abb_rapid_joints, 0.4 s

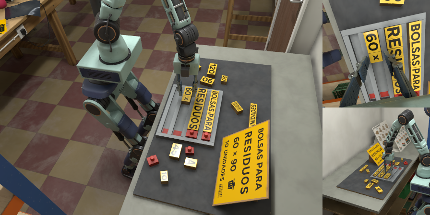R joints -22 25 -39 129 28 34 48, 389 -80 85, 1 0 -100, 100 7 1, 44. Torso joints 365. Base. Camera 558 -835 869, -24 61 -75, 96 28 -8
MoveAbsJ [-21.8,24.6,-38.8,128.9,27.6,34.2,48.2], vmax, fine, tool0;
g_MoveTo 44.4;
Set_torso [364.5];
Set_base [0.0,0.0,0.0];

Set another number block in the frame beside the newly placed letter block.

MoveAbsJ [-24.3,24.3,-29.3,124.2,19.7,35.5,30.8], vmax, fine, tool0;
g_MoveTo 53.8;
Set_base [-0.1,-0.1,0.0];
